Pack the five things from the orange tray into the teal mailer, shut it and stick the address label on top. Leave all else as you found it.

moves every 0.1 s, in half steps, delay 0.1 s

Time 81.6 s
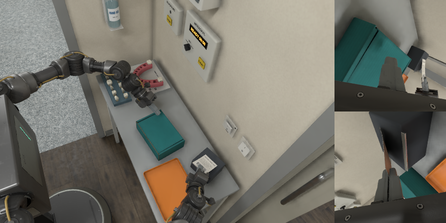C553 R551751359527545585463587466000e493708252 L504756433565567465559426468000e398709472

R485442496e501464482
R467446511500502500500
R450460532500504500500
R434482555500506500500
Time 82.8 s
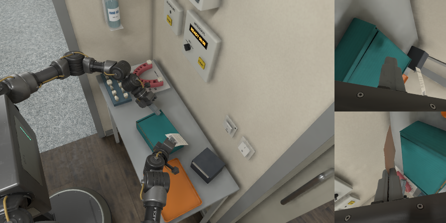C553 R517739388537545581459586471000e497707265 L504756433565567465559426468000e398709472

R436506571500506500500
R448510569e498510579
R462512565
R475514559
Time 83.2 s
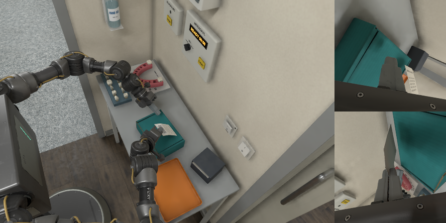C553 R505741403539545580458586472000e497710282 L504756433565567465559426468000e398708472

R483516549
R491510530
hold
hold
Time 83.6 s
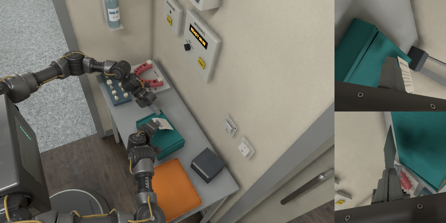C553 R502743411539545580458586472000e496712292 L504756433565567465559426468000e398708472

hold
hold
hold
R500514500500502498500
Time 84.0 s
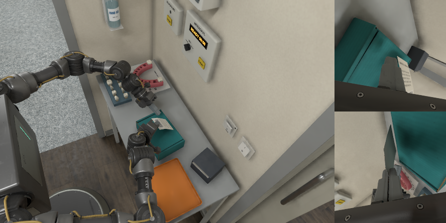C553 R502743411539545580458586472000e496712292 L504756433565567465559426468000e398708472

R500526500
R497536496498502500500
R495532495 L501500496
R489532492 L511502482
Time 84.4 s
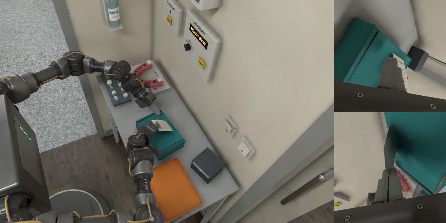C553 R502748411541545579458586472000e495715292 L504756433565567465559426468000e398708472

R486530490 L523506466
R486530490 L531510455
R489532492e495516495 L535512450
R489532494e495514495 L536512448
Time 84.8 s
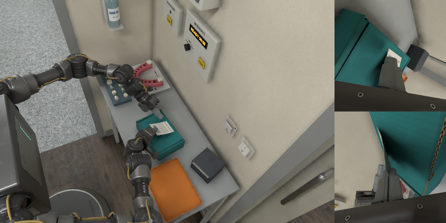C553 R500755409541546579458586472000e493719290 L508757427565567465559426468000e402709469

R491530495 L535510450
R493520495 L525510464
L515514477
L505518491
